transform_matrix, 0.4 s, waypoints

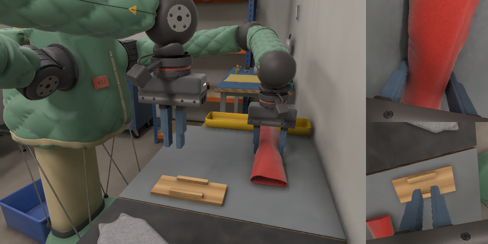R 618 -384 133, 0 0 -100, -99 -10 0, 13. L 760 -125 22, 0 0 -100, -99 -10 0, 49. Base. Camera 824 -785 332, -40 85 -34, 91 42 -2
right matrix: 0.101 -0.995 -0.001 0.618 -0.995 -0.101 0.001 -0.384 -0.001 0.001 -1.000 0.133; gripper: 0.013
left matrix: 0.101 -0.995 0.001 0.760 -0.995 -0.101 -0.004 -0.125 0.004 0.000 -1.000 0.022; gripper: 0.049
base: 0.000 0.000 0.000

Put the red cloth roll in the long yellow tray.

right matrix: 0.101 -0.995 -0.001 0.619 -0.995 -0.101 0.001 -0.384 -0.001 0.001 -1.000 0.133
left matrix: 0.101 -0.995 -0.003 0.758 -0.995 -0.101 0.000 -0.125 -0.001 0.003 -1.000 0.041; gripper: 0.040
